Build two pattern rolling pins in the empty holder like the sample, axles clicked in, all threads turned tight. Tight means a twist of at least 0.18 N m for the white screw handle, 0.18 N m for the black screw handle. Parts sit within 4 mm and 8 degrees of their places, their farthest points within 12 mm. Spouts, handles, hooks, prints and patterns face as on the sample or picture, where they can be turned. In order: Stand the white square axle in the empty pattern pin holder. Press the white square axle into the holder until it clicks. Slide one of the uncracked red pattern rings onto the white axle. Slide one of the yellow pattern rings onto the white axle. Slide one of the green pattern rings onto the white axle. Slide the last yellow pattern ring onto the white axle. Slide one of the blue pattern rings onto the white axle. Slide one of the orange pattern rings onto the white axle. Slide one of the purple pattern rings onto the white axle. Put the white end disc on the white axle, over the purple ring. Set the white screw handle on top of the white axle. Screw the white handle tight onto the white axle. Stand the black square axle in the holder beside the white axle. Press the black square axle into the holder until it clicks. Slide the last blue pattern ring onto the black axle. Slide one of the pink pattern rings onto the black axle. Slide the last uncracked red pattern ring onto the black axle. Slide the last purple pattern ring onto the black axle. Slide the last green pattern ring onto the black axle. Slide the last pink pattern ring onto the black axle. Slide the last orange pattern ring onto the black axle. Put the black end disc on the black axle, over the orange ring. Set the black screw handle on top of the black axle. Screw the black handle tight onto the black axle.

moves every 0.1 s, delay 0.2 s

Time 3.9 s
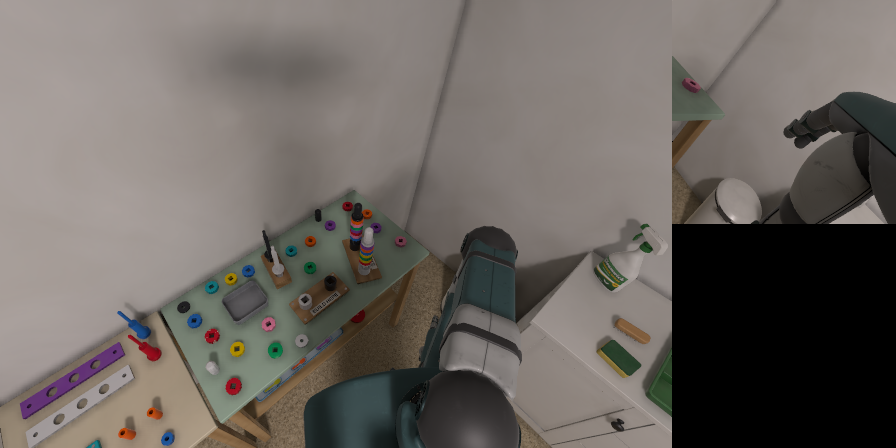C552 R567732331517588544541453578096t515488623i521606624m504606625e576636340

hold
B500500498
B501500492
B503500483
B505500475
B506500467
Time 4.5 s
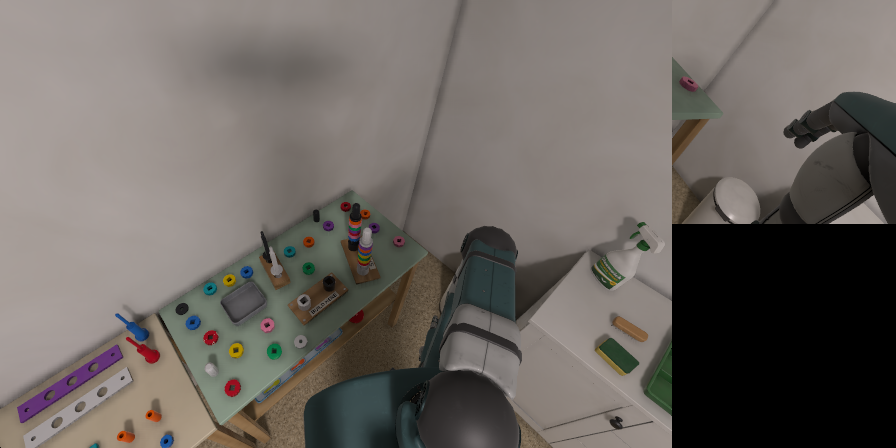C552 R567732331517588545541453578096t515488623i521606624m504606625e576636340

B506500460
B507500453
R501500500 B509500447
R501500500 B510499441
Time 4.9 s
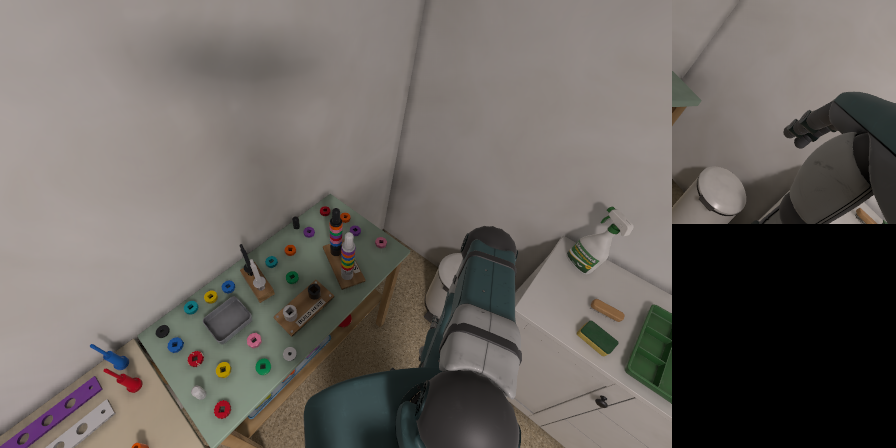C552 R567732331517588544541453578096t515488623i521606624m504606625e576636340

B511499435
B512499431
B513499427
B513499424
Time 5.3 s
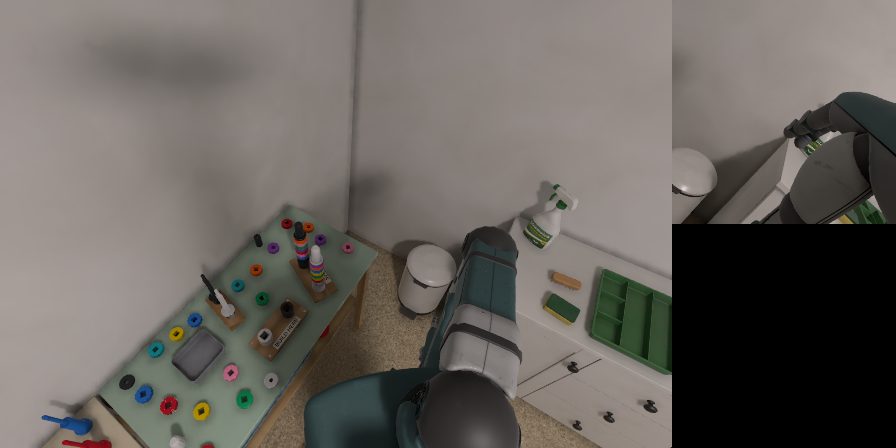C552 R567732331517588544541453578096t515488623i521606624m504606625e577636340

B513499421
B513499420
B514499419
B514499418
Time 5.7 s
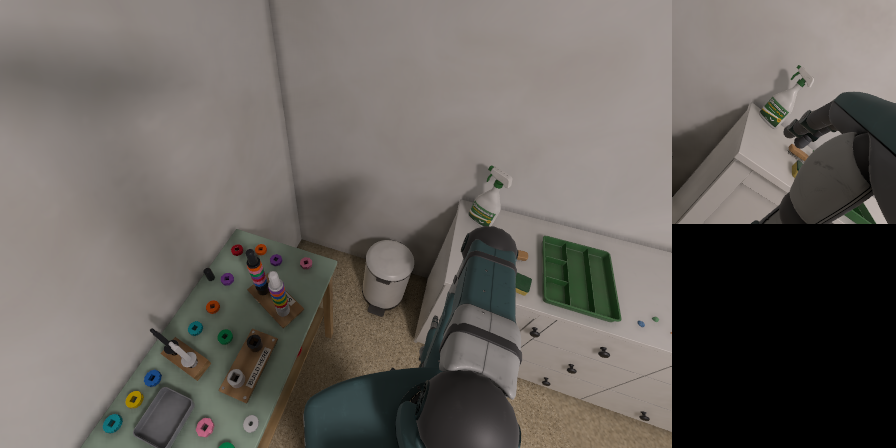C552 R567732331517588544541453578096t515488623i521606624m504606625e577636340

B514499419
B513499421
B513499423
B513499426
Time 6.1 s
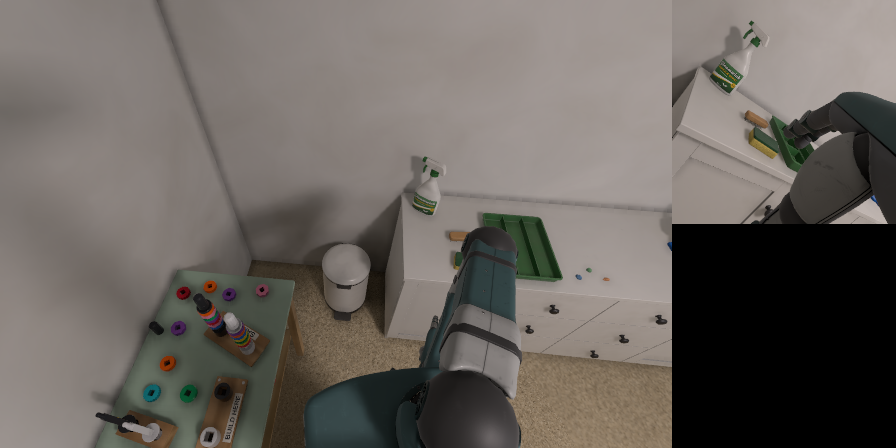C552 R567732331517588544541453578096t515488623i521606624m504606625e576636340

B512499430
B511499435
B510499440
B509499445
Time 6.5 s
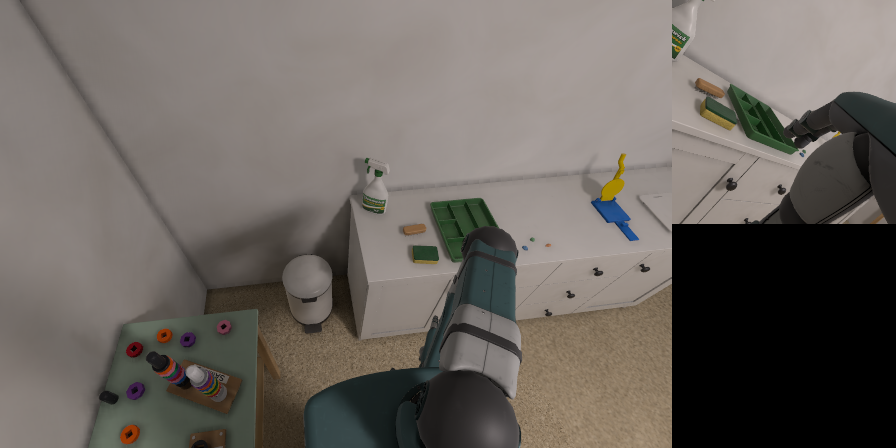C552 R567732331517588544541453578096t515488623i521606624m504606625e577636340

B508499452
B507499459
B506499466
R500500500 B504500474
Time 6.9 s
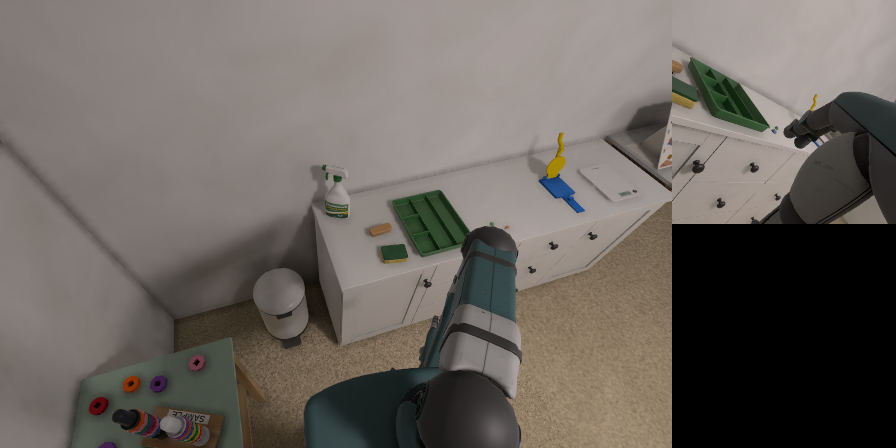C552 R567732331517588544541453578096t515488623i521606624m504606625e576636340

B503500482
B502500489
B501500497
R499500500 B500500505
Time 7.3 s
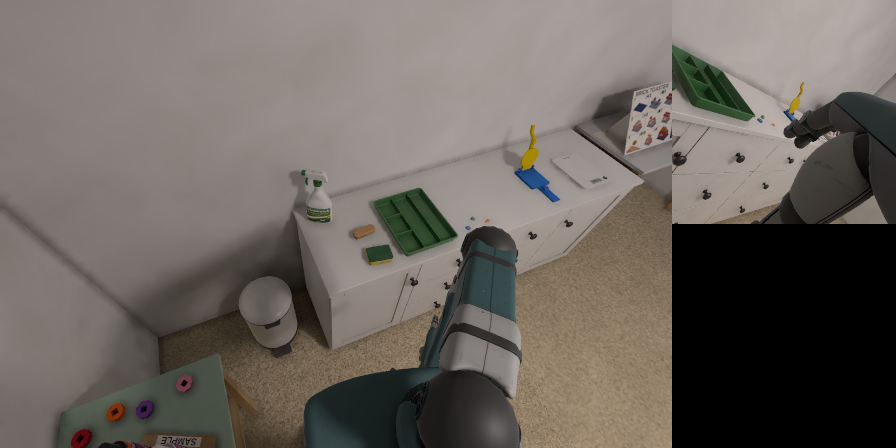C552 R567732331517588544541453578096t515488623i521606624m504606625e576636340

B501500513
B503500520
B504500527
B505500533
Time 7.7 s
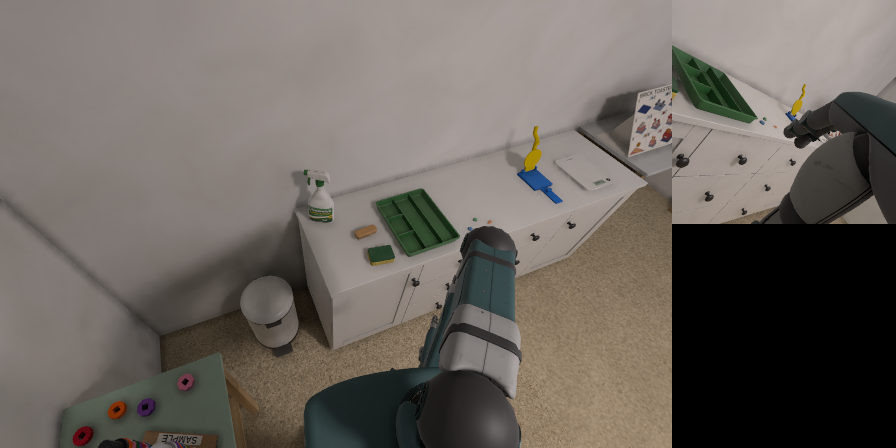C552 R567732331517588545541453578096t515488623i521606624m504606625e576636340

B506500539
B506500546
B507500552
B508500557
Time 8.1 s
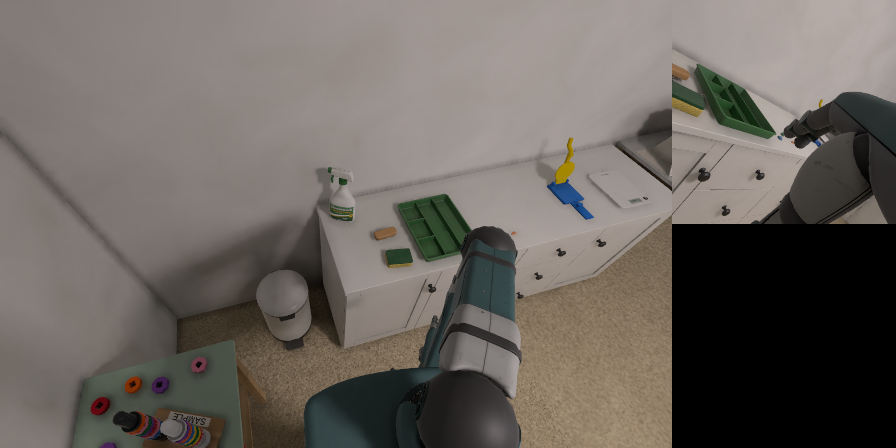C552 R567732331517588544541453578096t515488623i521606624m504606625e576636340

B509500562
B509500566
B510500570
R499500500 B511500575
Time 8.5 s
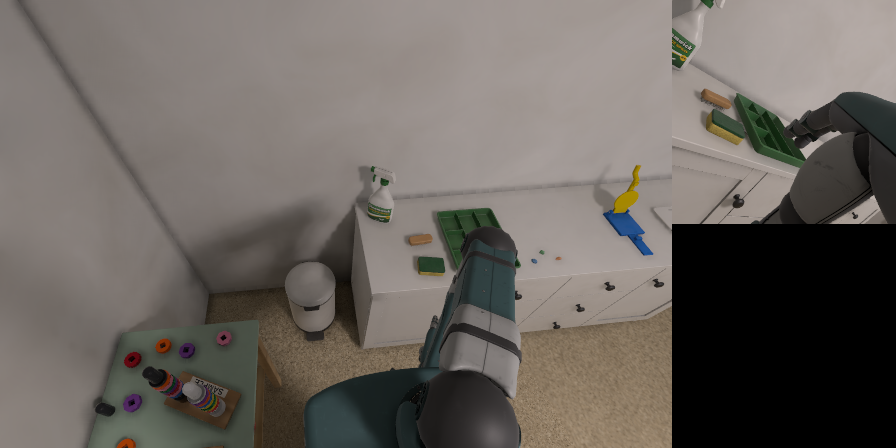C552 R567732331517588544541453578096t515488623i521606624m504606625e576636340

B511500579
B511501581
R500499500500500500500 B512501583
B512501584
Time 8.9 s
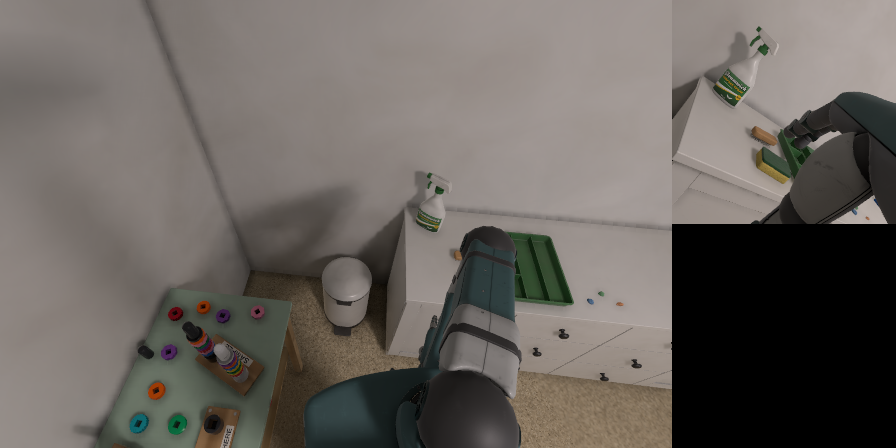C552 R567732331517588544541453578096t515488623i521606624m504606625e576636340

B512501585
B512501585
B512501584
B512501583
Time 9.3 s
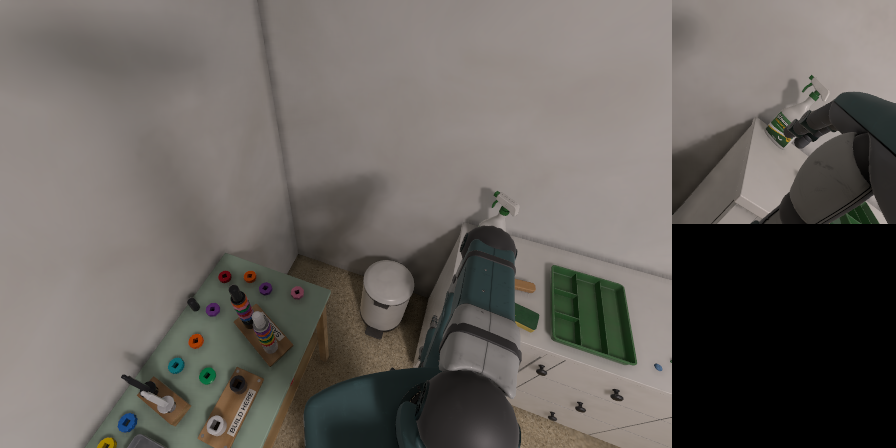C552 R567732331517588544541453578096t515488623i521606624m504606625e576636340

B512501582
B511501579
B511501576
B511500572
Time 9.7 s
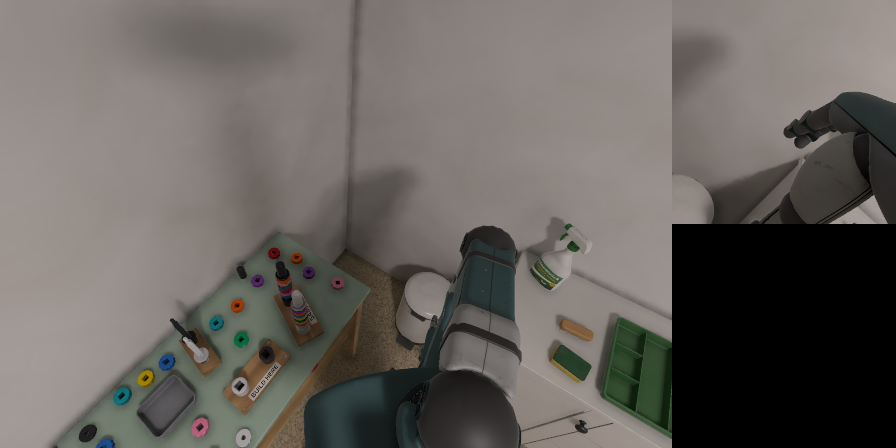C552 R567732331517588544541453578096t515488623i521606624m504606625e576636340

B510500569
B509500565
B508500560
B508500553
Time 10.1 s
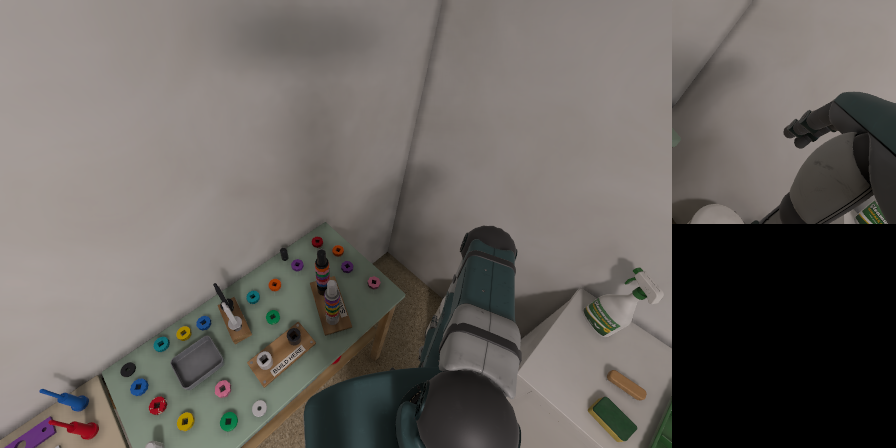C552 R567732331517588544541453578096t515488623i521606624m504606625e576636340

B507500547
B506500542
B505500536
R500500499 B504500528
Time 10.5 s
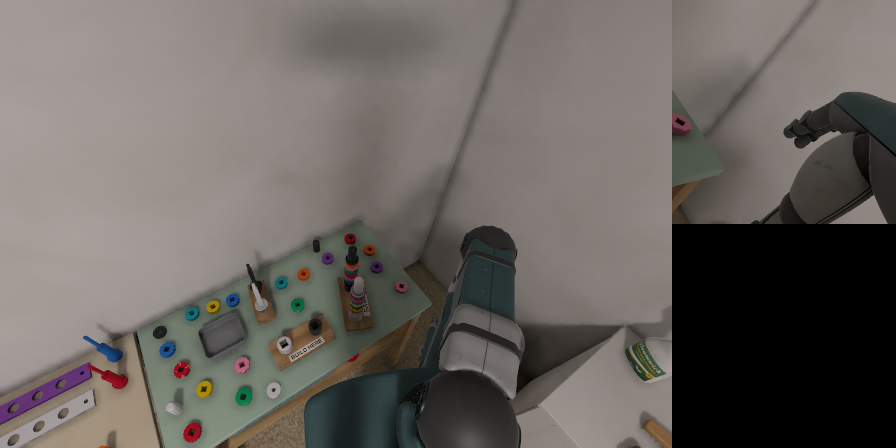C552 R567732331517588544541453578096t515488623i521606624m504606625e576636340

B503500521
B502500514
R501500500 B502500507
hold
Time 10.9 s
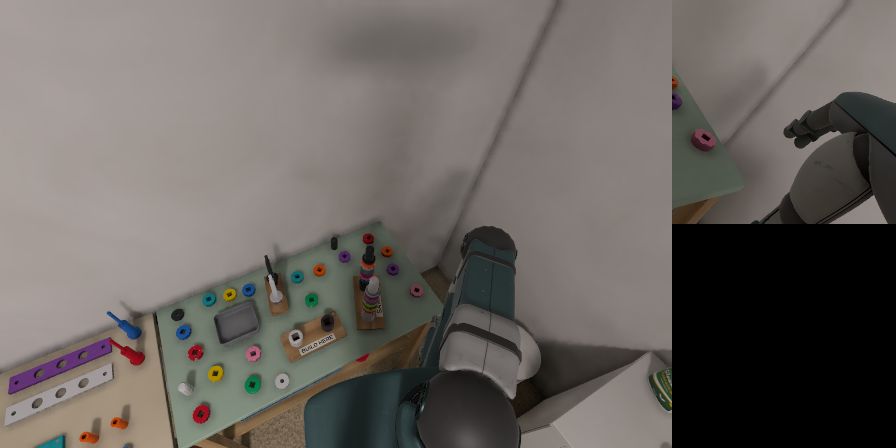C552 R567732331517588544541453578096t515488623i521606624m504606625e576636340

hold
hold
hold
R493499502499497500500 B500500500
R485498506498494501500
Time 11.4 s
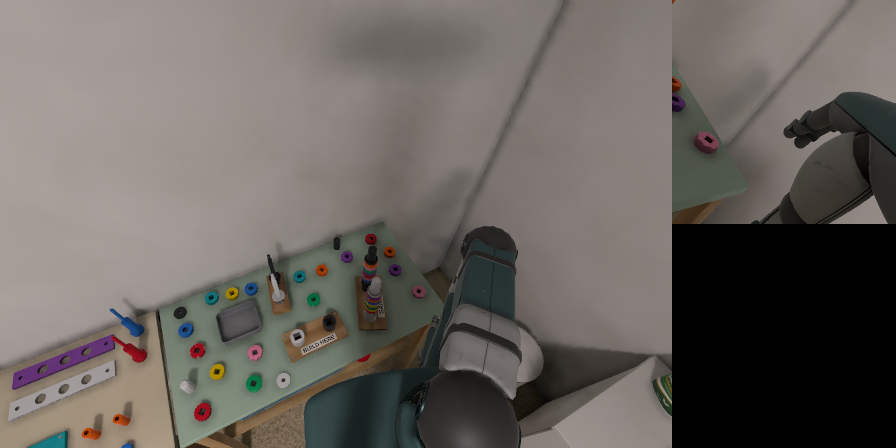C552 R567732331517588544541453578096t515488623i521606624m504606625e576636340

R473497511497488502500
R462495515496484503500
R460495516496484503500
R465495514496486502500
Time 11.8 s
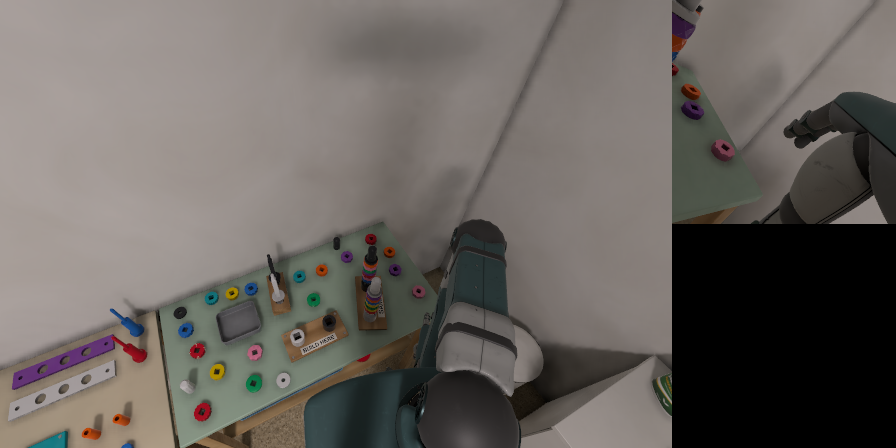C552 R558731334509590543531456585096t515488623i521606624m504606625e563631346

R477497509497491501500
R489499504499495501500
R495499501
hold
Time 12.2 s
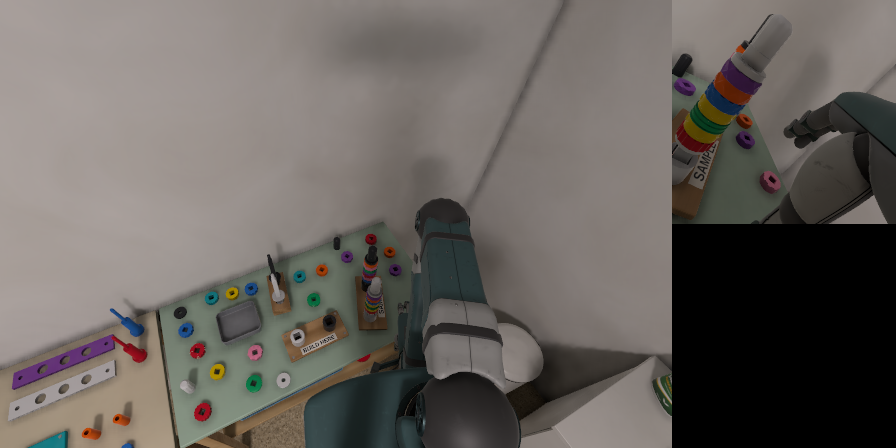C552 R546730339500592539517462591096t515488623i521606624m504606625e551625349

R500500500500500500500
hold
hold
hold
Ri501500500m501500500
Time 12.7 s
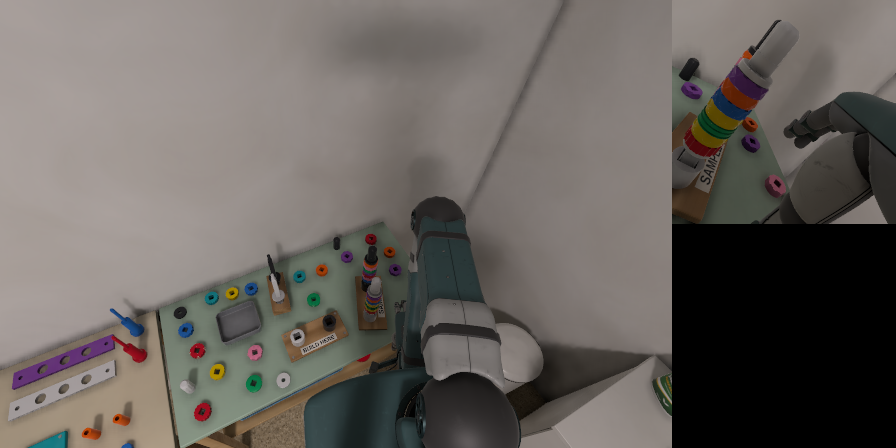C552 R545729339499592539516461591096t515488623i523605624m506606625e550625349

Ri502500500m502500500
Ri502500500
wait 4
Rt500505501i501493501m500494500
Rt500511501i501485501m500488500
Rt500514501i500486501m500488500
Rt500513500i500489500m500488500
Rt500512500i500489500m500488500
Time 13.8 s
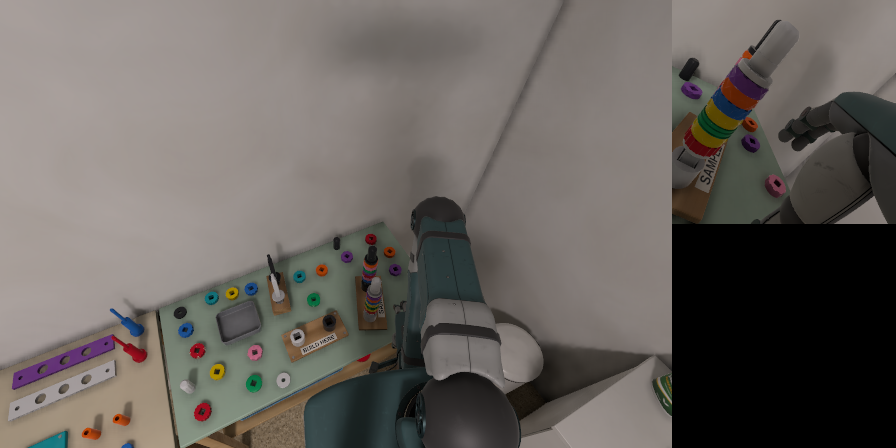C552 R545729339499592539516461591081t515498624i524592626m506596625e550625349

Rt500512500i500489500m500488500
Rt500513500i500489500m501488500
Rt500511500i500495500m501489500
Rt500503500i500495500m500495500
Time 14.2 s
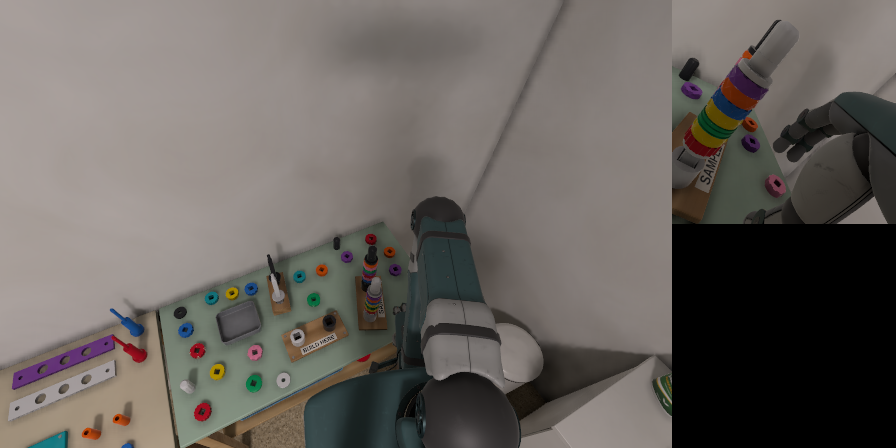C552 R545729339499592539516461591052t515513625i524579626m506581625e550625349

Rt500502500i500496500m500496500
Rt500502499m500498499
Rt501518496i499491498m500491497
R499500500t500506499i500496499m500497499
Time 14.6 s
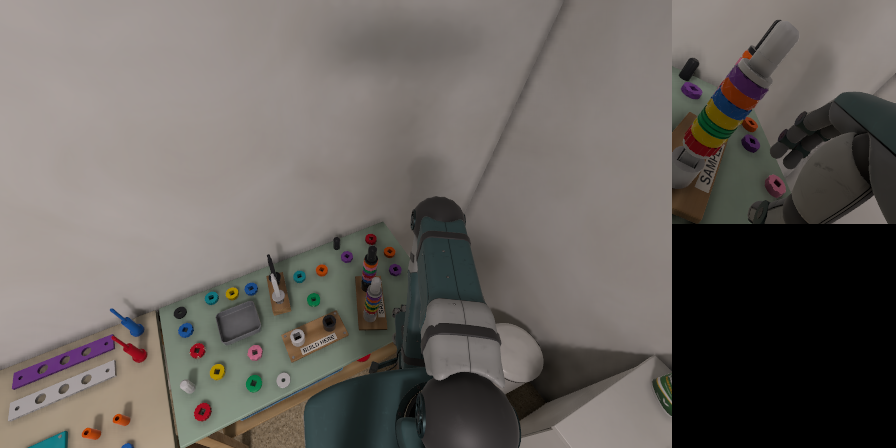C552 R545729339499592539516461591040t515519624i524573626m507574625e550625349

R494498501499497500500t500497501i500502500m500501501
R485494503498494501500
R472489505496490501500
R459486507494485501500
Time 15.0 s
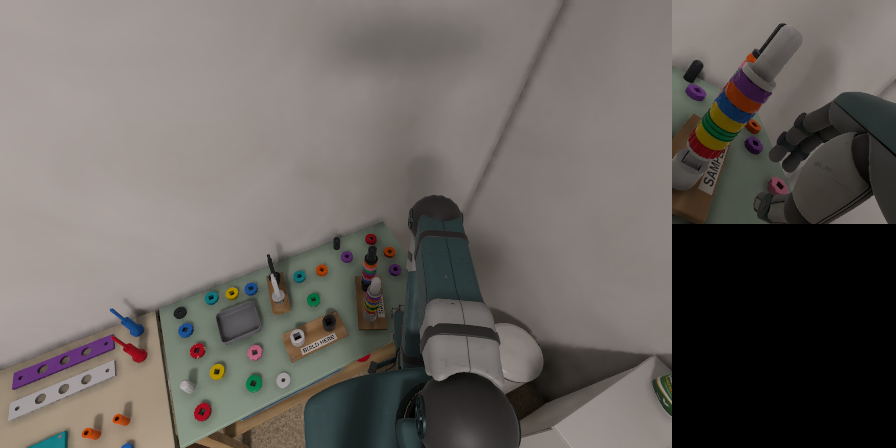C552 R541728339497593538512463592035t515522624i524572625m507572625e546622350

R451483508493483501500
R446481509492482501500
R445482512492483500500
R444483515493484500500
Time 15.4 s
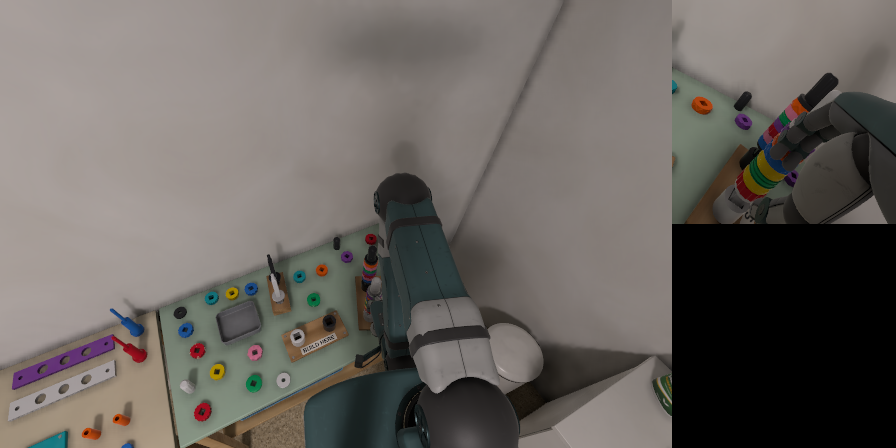C552 R521721342489596526489473596038t515520624i524573625m507573625e525604347

R445483517493486500500
R445484520493488499500
R446485523493490499500
R447486525494491499500
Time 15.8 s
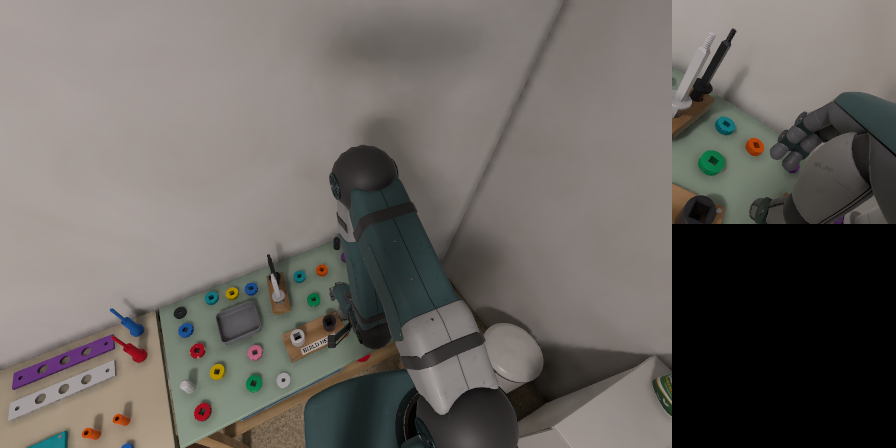C552 R497714350486598513469483593038t515520624i524573625m507573625e509582335

R448487527495492498500
R448488528494494498500
R449488528494495498500
R450489527495495498500
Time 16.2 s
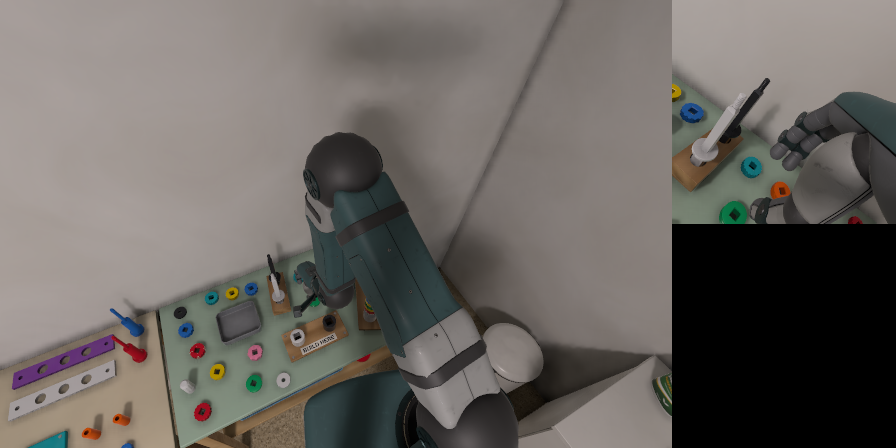C552 R474709361488599502457492590038t515520624i524573625m507573625e503572326

R457495523496496498500
R467502518497497499500
R481510510
R492514504
